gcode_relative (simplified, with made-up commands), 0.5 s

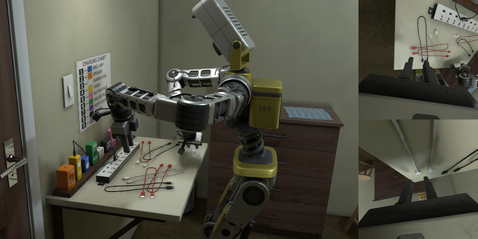R 240 -184 45, -3 -75 -66, 100 -5 1, 29. L 383 311 211, -4 -32 -95, -1 -95 32, 27. Base. Camera -22 1434 672, 19 -94 -29, -98 -21 3

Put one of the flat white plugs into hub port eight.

T1 G91 G1 X-0.9 Y-3.3 Z-6.6
T2 G91 G1 X-6.3 Y3.7 Z1.7 A-0.9 B2.2 C-0.4 S26.7
